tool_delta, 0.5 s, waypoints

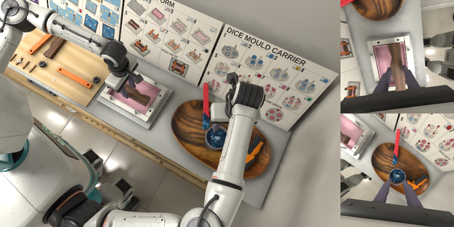R 178 750 211, 0 100 0, 100 0 -1, 45. L -166 858 399, 0 100 0, -50 0 -87, 41. Base. Camera 962, 0 94 33, 100 0 0

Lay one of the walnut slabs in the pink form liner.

R500500500 L498500521500493501490 B500500500
